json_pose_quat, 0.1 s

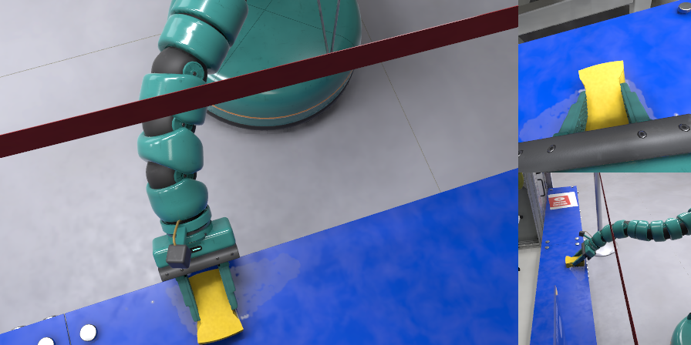R 748 -335 23, 78 -1 -63, -1 -100 0, 45. Camera 841 -304 830, -31 11 -94, 31 95 1
{"arm": {"position": [0.748, -0.335, 0.023], "rotation": [0.002, 0.901, -0.002, 0.433], "gripper": 0.045}}

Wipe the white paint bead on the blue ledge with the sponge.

{"arm": {"position": [0.749, -0.311, 0.021], "rotation": [0.001, 0.902, -0.002, 0.431], "gripper": 0.042}}
